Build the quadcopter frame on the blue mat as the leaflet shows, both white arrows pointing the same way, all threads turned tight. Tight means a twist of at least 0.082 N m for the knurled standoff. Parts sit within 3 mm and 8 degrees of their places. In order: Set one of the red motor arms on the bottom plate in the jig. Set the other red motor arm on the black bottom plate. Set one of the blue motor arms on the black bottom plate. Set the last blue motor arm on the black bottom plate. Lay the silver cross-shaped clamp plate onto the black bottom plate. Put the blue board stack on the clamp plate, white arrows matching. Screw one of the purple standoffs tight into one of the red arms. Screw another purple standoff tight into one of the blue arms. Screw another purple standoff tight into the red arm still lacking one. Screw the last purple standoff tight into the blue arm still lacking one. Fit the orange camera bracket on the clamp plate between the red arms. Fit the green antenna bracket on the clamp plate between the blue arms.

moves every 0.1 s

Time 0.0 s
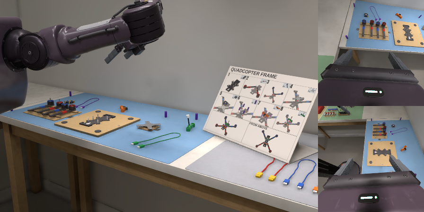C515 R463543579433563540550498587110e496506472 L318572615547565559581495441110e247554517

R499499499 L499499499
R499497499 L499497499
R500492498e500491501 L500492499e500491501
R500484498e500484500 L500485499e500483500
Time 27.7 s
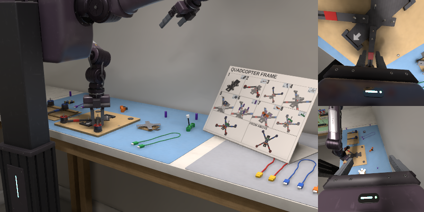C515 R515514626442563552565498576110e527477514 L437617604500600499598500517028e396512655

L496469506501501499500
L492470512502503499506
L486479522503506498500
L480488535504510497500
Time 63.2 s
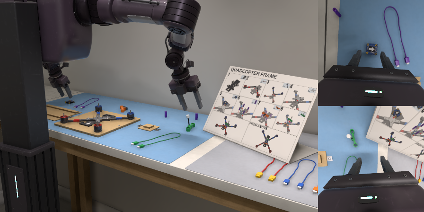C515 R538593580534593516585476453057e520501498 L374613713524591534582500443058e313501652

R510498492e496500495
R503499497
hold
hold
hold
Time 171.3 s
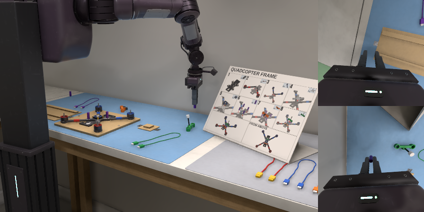C515 R543602638501600500474500403011e527496575 L337592679490592537589525461023e286499611

R472487494500469500500e504489491
R464493493500459500500
R458497491499453500500
R455499491499450500500e501496498
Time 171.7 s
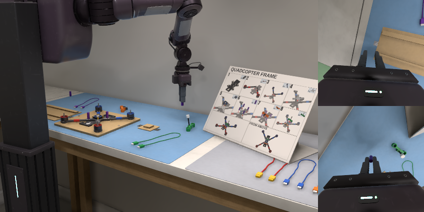C515 R527600635501600500537500407011e529491572 L337592679490592537589525461023e286500611

R453500490500448500500
R453500490500448501500
R454500491500448501500e497499507
R454500491500448500500e497501508
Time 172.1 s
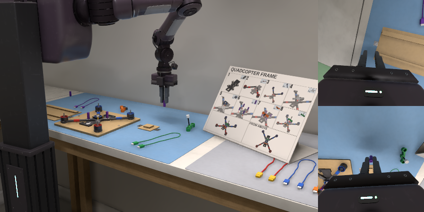C515 R506600631501600500592500462011e529490572 L337592679490592537589525461023e286500611

R454500491500449500500e497505509
R454499491500449500500e494504514
R454500490499448500500
R454500491500448501500
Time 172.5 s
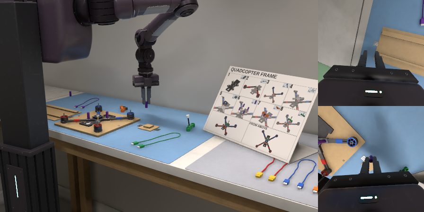C515 R488600627501600500595499530011e526490578 L337592679490592537589525461023e286500611

R454500491500448501500
R454500490500448500500
R454499491500448500500e477492532
R455499491500449500500
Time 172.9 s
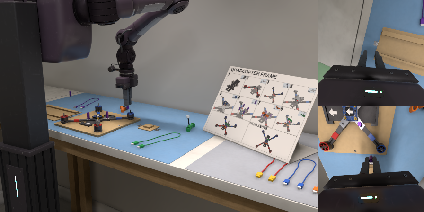C515 R465600623501600500536499593011e518488589 L337592679490592537589525461023e286500611

R455499491500449500500
R454500490500448500500
R455500490500449500500
R458500491499452501500
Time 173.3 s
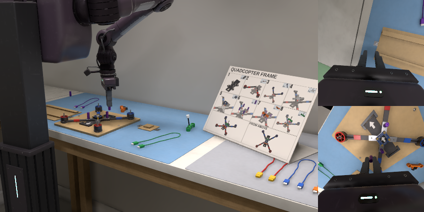C515 R445600618501600500460500592011e504486602 L337592679490592537589525461023e286500611

R465504493499460501500
R474509495500470500500
R484514495501481500500
R492516497500490501500
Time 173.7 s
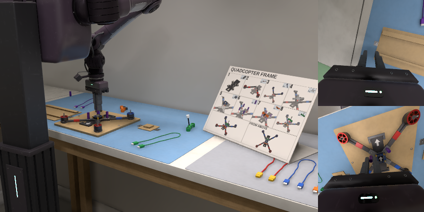C515 R435605616500600500427500569011e492488610 L337592679490592537589525461023e286500612

R497512498500496500500
R500506498
R501503499
R501502499
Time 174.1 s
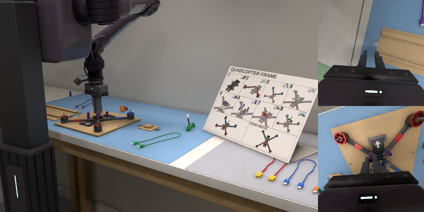C515 R435608616501600500426500567011e491490611 L337592679490592537589525461023e286500612

hold
R500500499
R500500499
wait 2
R500501498500500501500
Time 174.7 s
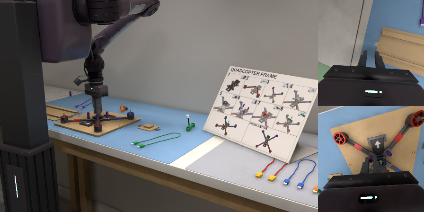C515 R434608616500600500426500567011e490491611 L337592679490592537589525461023e286500612

R500504498
R501505499
R500505499e496501502
R500506499
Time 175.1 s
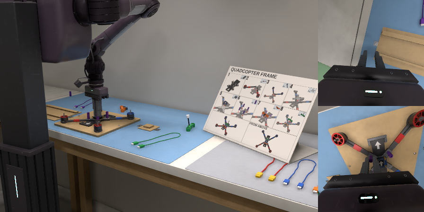C515 R434611616500600500426500567011e490492611 L337592679490592537589525461023e286500612

R500506499
hold
hold
R500502498500524500500
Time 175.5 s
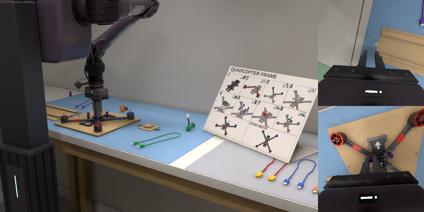C515 R434612616500600500429500571011e490492611 L337592679490592537589525461023e286500612

R500502498500548500500
R500502498500557501500
R500502499500558501500
R500502499500558500500
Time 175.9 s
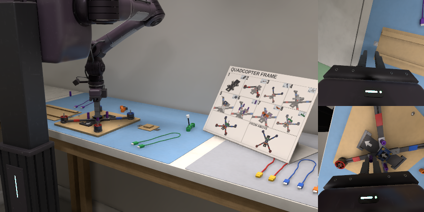C515 R434612616500600500506500600011e495500609 L337592679490592537589525461023e286500612

R500502499500558500500
R500502499500558500500
R500502499500558500500
R500502499500558500500
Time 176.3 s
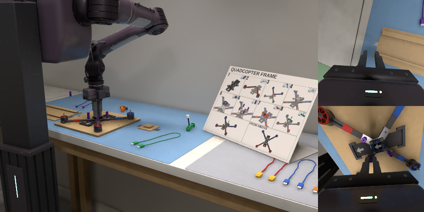C515 R434612616500600500580500560011e499509605 L337592679490592537589525461023e286500612

R501502499500558500500e505517492
R501502499500558501500
R501502499500558500500
R501502499500559500500e502511495
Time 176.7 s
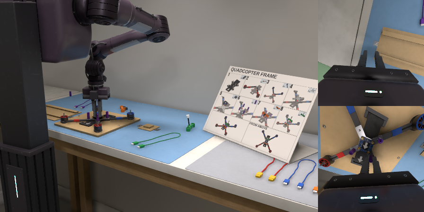C515 R434612616500600500597500477011e502516601 L337592679490592537589525461023e286499612

R501502499500559500500e501503499
R501501499500558500500e498501501
R501501499500558500500e500501500
R501501499500558500500e500501500
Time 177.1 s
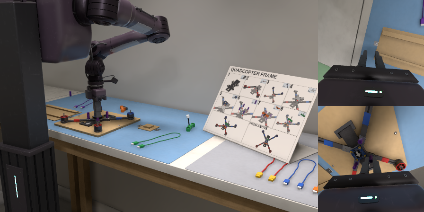C515 R434612616500600500545500411011e502517601 L337592679490592537589525461023e286500612

R501501499500558500500e500501500
R501501499500558500500e499497502
R501501498500558500500e499500501
R501501498500558501500e501499500
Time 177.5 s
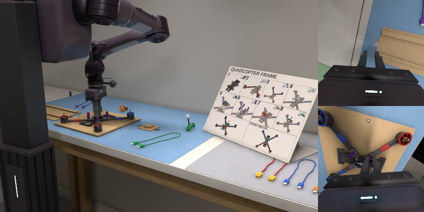C515 R434612616500600501461500408011e501516601 L337592679490592537589525461023e286500612

R501501498500558501500e501501499
R501500498500558500500e499500501
R501500498500558500500e499502500
R501500498499558501500
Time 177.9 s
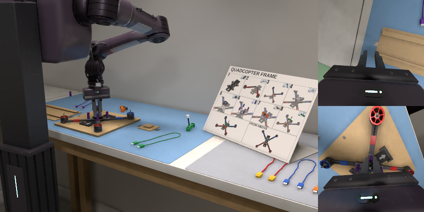C515 R434612616500600501404500471011e502516601 L337592679490592537589525461023e286500611

R501500498499553501510
R500500499500533500509e500508497
hold
R500500499
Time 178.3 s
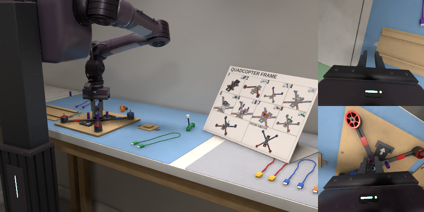C515 R434612616500600500401500511021e502520599 L337592679490592537589525461023e286500612

R500500499500496500500
R500500499500476500500
R501499498500454500500e498487507
R501499498500444500500
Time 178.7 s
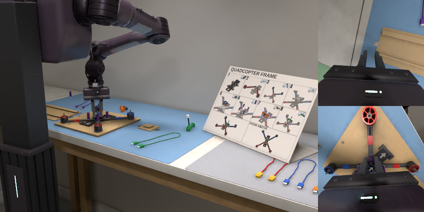C515 R434612616500600500403500475020e502517601 L337592679490592537589525461023e286500611

R500499499500442500500e496483509
R500499499500442500500
R500500499501442500500e495481509
R500500498501442500500
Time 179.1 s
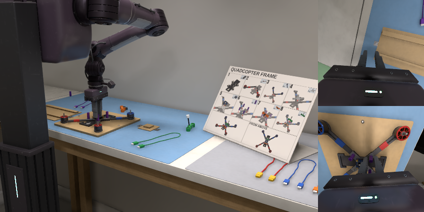C515 R434612616500600501468501405020e500510605 L337592679490592537589525461023e286500611

R501499498500442500500
R501499499500442500500e492482508
R500500499500442500500
R500500499500442500500
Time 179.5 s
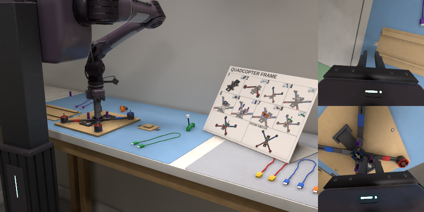C515 R434612616500600500553500415020e496502608 L337592679490592537589525461023e286500611

R500499499500442500500e487480508
R501499499501443500500
R501499499501443500500
R501500498500442500500e492491504
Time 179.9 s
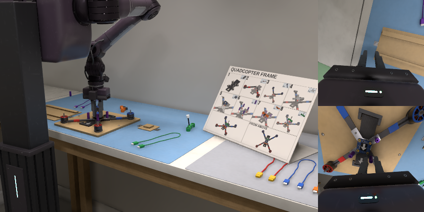C515 R434612616500600500599500486020e491494611 L337592679490592537589525461023e286499612

R500499498500442500500e498498501
R500499499500442500500e498498501
R501499499500442500500e498499501
R501500499500442500500e500500500
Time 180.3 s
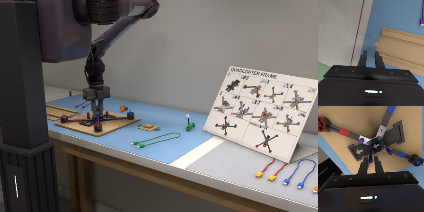C515 R435612616500600500574500568020e490493611 L337592679490592537589525461023e286500612

R500500499500443501500e500500500
R500499499501443501500e500500500
R500499499501446500481e498497501
R500500498500466500500
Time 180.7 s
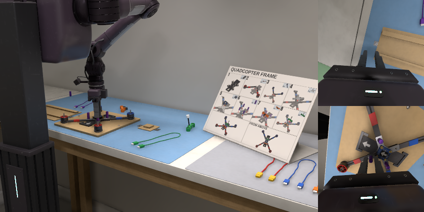C515 R434612616499600500502500600020e490492611 L337592679490592537589525461023e286500611

R500500499500488500500
hold
hold
hold
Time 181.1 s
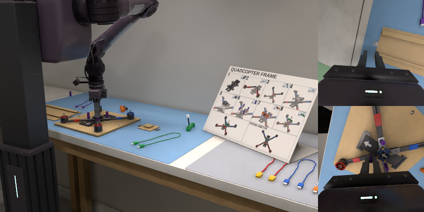C515 R434612616499600500498500600011e489492612 L337592679490592537589525461023e286500612

R501499498500505500500
R501499498500525500500
R500499498500546500500
R501499499500555500500
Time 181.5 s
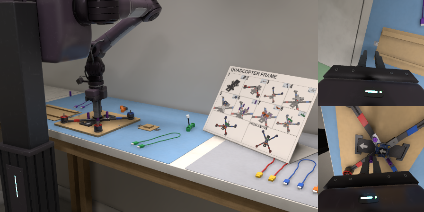C515 R434612616500600500534500594011e492495610 L337592679490592537589525461023e286500612

R501499499500558500500
R501499499500558500500
R500499498500557500500e509518493
R500499498500557500500
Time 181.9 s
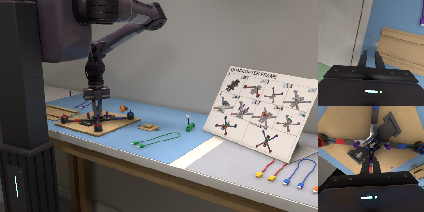C515 R434612616500600500597500524011e497504607 L337592679490592537589525461023e286500611

R500499498500558501500
R501499499500558501500e506516492
R500499499500558500500
R500499499500558501500
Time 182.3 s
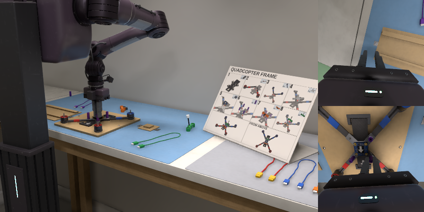C515 R435612616500600501586500449011e500512604 L337592679490592537589525461023e286500611

R500499498500558501500
R500499499500558501500e502512494
R500499499499558501500e499501500
R500499499500558500500e498501501
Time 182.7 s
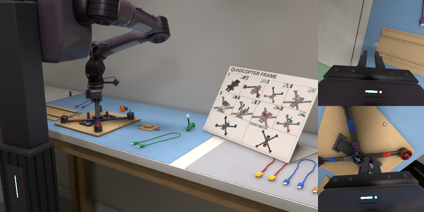C515 R435612616500600500516500401011e502516601 L337592679490592537589525461023e286500611

R500499499500558500500e499499501
R500499499500558500500e499497502
R500499499500558500500e499498502
R500499499500558501500e499499501
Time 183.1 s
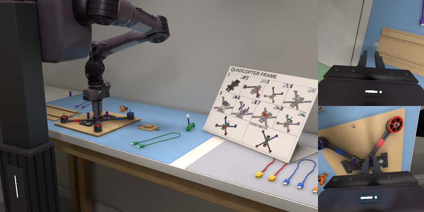C515 R434612616500600500434500425011e501516601 L337592679490592537589525461023e286500612

R500499499500558501500e500500500
R500499499500558500500
R500499499500554500500e501511495
R501499499500533501500
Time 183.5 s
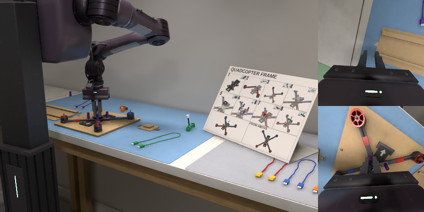C515 R434612616500600500400500501011e502519600 L337592679490592537589525461023e286500611

R501499499500511501500
R500499499500502500500
hold
hold
R501499499500500500510
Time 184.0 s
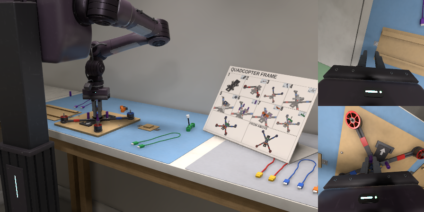C515 R434612616500600500401500511011e502520600 L337592679490592537589525461023e286500612

R501499499500500500509
hold
hold
hold
R500500498
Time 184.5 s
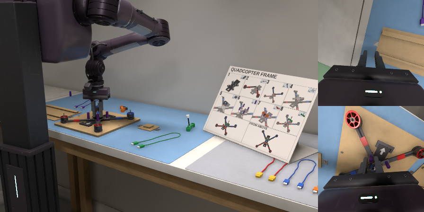C515 R434612616500600500401500511020e502519600 L337592679490592537589525461023e286500612

R500500498500496500500
R500500498500475500500
R500499498500453500500
R500499499500444500500e497483509
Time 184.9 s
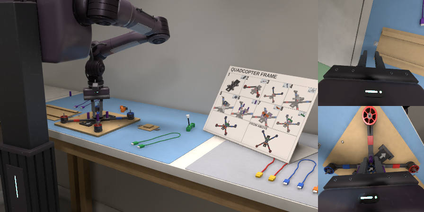C515 R434612616500600500407500464020e502517601 L337592679490592537589525461023e286500611

R500500499500443500500
R501499499501442500500
R501499498500442500500e495481509
R501499498500442500500
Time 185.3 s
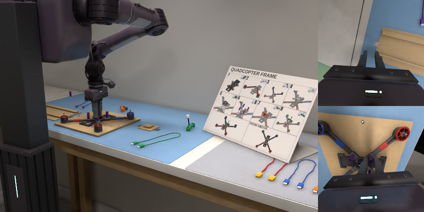C515 R434612616500600500468500405020e499510605 L337592679490592537589525461023e286500612

R500499499500442500500
R500499499501442500500e492482508
R500500498501442500500
R500500498500443500500e489479509
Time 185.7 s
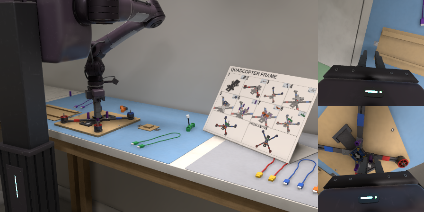C515 R434612616500600500553500415020e496502608 L337592679490592537589525461023e286500611

R501500499500443500500
R501499500500442500500
R501499499500442500500
R501499498500442500500e494492503
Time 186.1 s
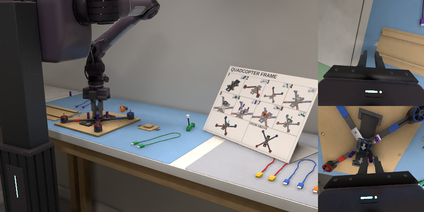C515 R435612616500600500599500486020e490493611 L337592679490592537589525461023e286499612

R500499498501442500500e500499500
R500500498501443501500e501503500
R501500499500442500500e498499501
R501500499500442500500e498499501
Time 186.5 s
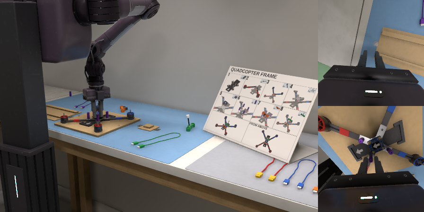C515 R435612616500600500574500568020e490493611 L337592679490592537589525461023e286500612

R500499499500442500500e498500501
R500499499500442500500e498500501
R500499499501442500500e501503500
R501499499501442500500e500499500
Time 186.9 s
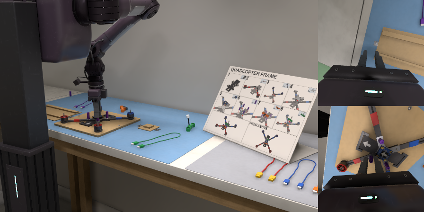C515 R434612616500600500495500600020e490493611 L337592679490592537589525461023e286499612

R501500499500446500481e498500501
R500500499500467500500
R500499499500489500500
R500499498500498500500
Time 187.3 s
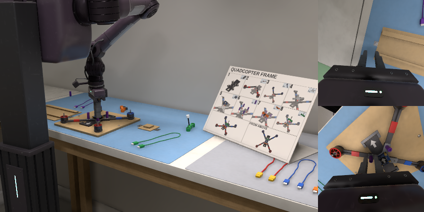C515 R434612616500600500456500590020e490492612 L337592679490592537589525461023e286500612

hold
hold
hold
hold
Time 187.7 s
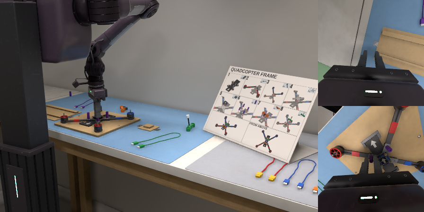C515 R434612616500600500455500590011e490492612 L337592679490592537589525461023e286500612

hold
hold
R501500499500504500500
R501500499500525500500
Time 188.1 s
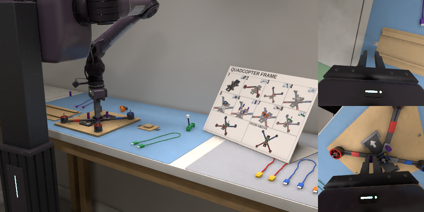C515 R434612616500600500462500593011e490493611 L337592679490592537589525461023e286500612

R501500499500547500500
R501500499500556500500
R500500499500557500500
R500500498500557500500
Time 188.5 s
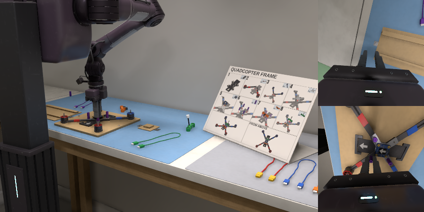C515 R434612616500600500534500594011e495501609 L337592679490592537589525461023e286500612

R500500498500558500500
R500500498500558500500
R500500498500558500500
R500500498500558500500
